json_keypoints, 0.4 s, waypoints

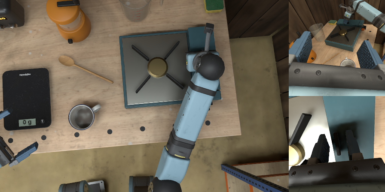R 656 -391 114, 42 0 -91, 0 -100 0, 36. L 451 102 358, 46 -88 -7, -83 -41 -37, 94. Camera 430 -190 1030, 12 -2 -99, -9 -100 1
{"right": {"points": [604.6, -391.3, 222.2, 655.4, -363.2, 113.6, 655.6, -419.2, 113.6]}, "left": {"points": [395.9, 207.6, 366.1, 403.9, 78.4, 336.4, 499.0, 124.8, 378.8]}}

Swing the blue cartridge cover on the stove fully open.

{"right": {"points": [604.1, -391.0, 222.2, 655.0, -381.0, 113.5, 655.1, -401.0, 113.5]}, "left": {"points": [395.8, 207.9, 366.0, 403.8, 78.6, 336.4, 498.9, 125.0, 378.8]}}
